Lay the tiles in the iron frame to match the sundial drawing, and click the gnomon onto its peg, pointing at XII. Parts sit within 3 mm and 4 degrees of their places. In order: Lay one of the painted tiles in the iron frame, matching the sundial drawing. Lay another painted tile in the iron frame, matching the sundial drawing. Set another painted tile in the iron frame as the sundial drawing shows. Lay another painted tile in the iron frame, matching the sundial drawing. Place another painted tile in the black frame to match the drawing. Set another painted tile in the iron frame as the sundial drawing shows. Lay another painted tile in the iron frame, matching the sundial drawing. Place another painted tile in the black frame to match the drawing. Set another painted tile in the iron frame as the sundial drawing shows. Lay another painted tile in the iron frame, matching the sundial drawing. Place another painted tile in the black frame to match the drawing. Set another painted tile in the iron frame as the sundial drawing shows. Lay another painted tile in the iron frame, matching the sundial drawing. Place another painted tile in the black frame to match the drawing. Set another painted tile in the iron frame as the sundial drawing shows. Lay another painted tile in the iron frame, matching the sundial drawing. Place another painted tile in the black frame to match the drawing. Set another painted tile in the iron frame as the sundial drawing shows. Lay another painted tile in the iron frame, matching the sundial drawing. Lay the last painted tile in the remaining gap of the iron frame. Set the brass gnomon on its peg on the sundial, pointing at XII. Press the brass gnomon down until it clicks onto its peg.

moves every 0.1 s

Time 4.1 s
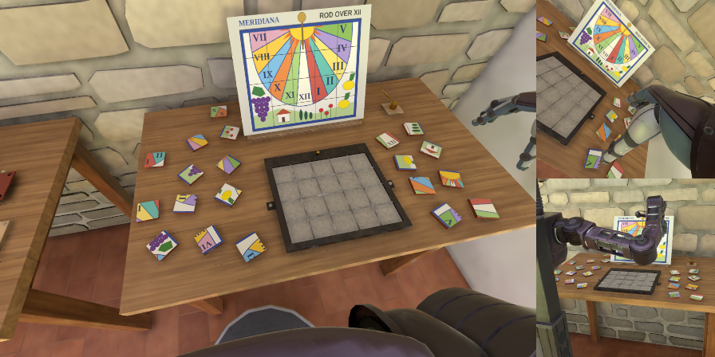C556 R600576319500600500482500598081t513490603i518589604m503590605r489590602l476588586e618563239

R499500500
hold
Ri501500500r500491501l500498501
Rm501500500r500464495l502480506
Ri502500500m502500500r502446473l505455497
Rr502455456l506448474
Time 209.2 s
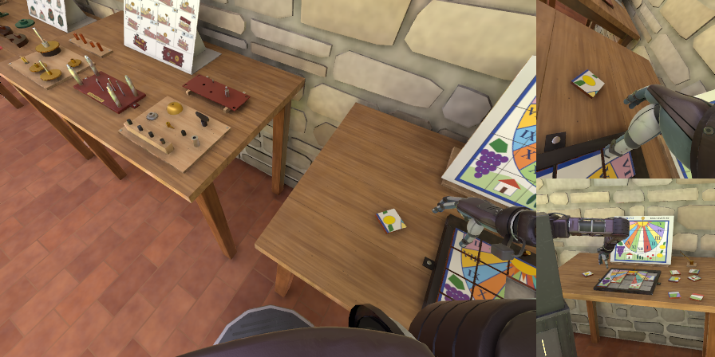C556 R609634307500600500473500596075t513496605i520583606m505583605r492534555l482533550e616561225

R488499505500480500500
R487499505500479500500
R488500505500480500500
R487500505500479500500
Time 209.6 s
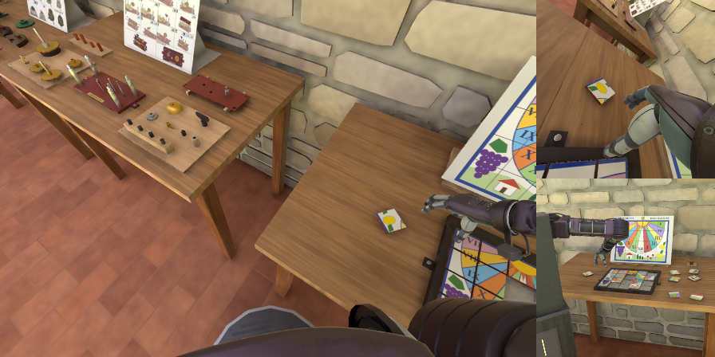C556 R605634309500600500449500586075t513496605i520583606m505583605r492534555l482533550e617563229

R488500504500480500500
R487499504500480500500
R488499505500480500500
R487500505500479500500
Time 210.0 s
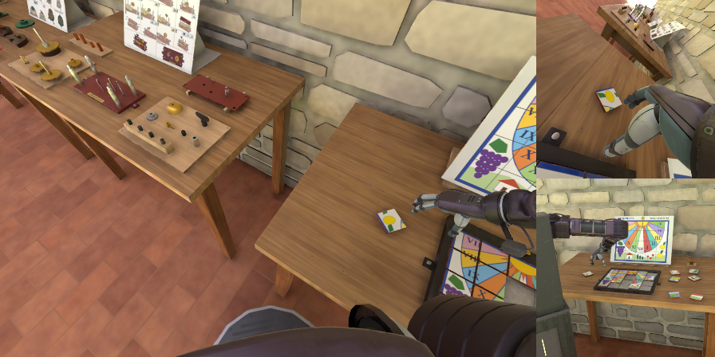C556 R601634310500600501428500569075t513496605i520583606m505583605r492534555l482533550e617564235

R488500505500480500500
R488499505500480500500
R488499504499480500500
R488500504499480500500e502489527
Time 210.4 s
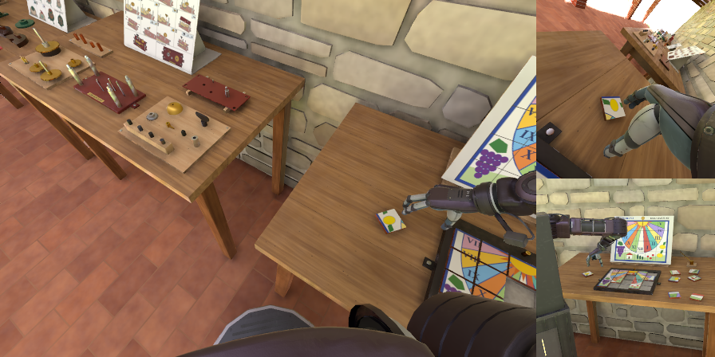C556 R596634312500600501412500547075t513496605i520583606m505583605r492534555l482533550e618564242

R488500504500480500500e501488528
R487500505500480500500e500487528
R487499505500480500500e499489528
R487500504500480500500e498491528
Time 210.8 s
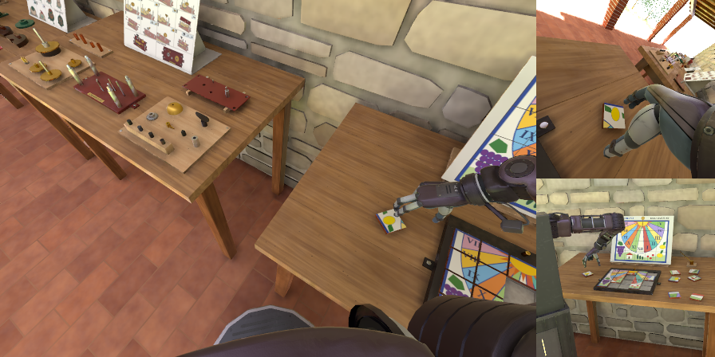C556 R593634313500600500403500525075t513496605i520583606m505583605r492534555l482533550e618559253

R488500504500480500500e497493526
R488499505500480500500e496494526
R488500505500480500500
R488502504500481500500
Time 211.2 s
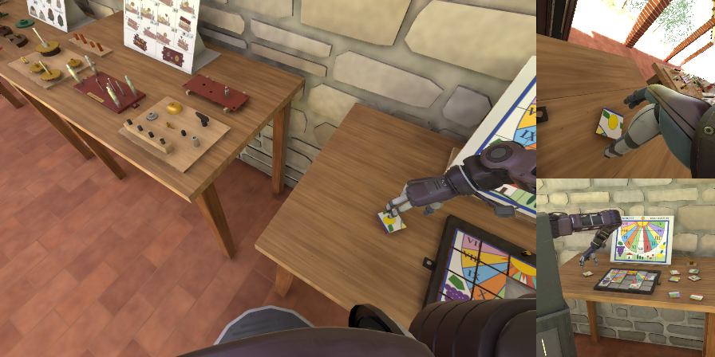C556 R588634315499600500400499499075t513496605i520583606m505583605r492534555l482533550e617557263

R489506503500483499500
R491508502500486499500
R493509502500489500500
R495509501500493500500
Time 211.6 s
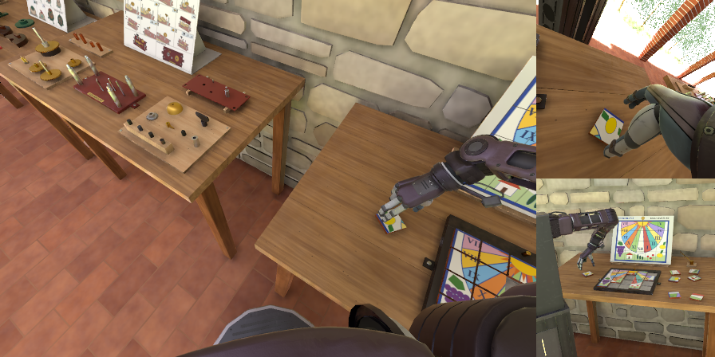C556 R584637316500600500403500476075t513496605i520583606m505583605r492534555l482533550e615556270

R497507501500496500500
R498504500
Re499503500
hold
